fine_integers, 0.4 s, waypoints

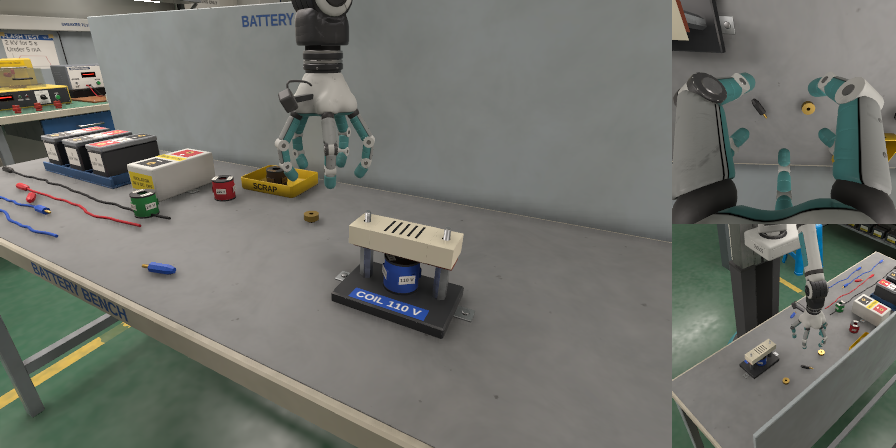R 588 -225 945, -1 0 -100, 73 68 -1, 102, tips 0 -63 147, 53 -17 146, 33 46 146, -33 46 147, -54 -18 147. Base. Camera 95 -588 1128, 74 52 -42, 57 -82 -1
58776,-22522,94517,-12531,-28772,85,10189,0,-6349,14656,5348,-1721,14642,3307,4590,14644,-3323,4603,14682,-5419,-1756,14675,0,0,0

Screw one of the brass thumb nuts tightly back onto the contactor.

61412,-16882,88830,-8405,-30290,10,7148,0,-4868,14658,3929,-1314,14646,2398,3344,14648,-2420,3391,14685,-3985,-1238,14678,13,-5,1
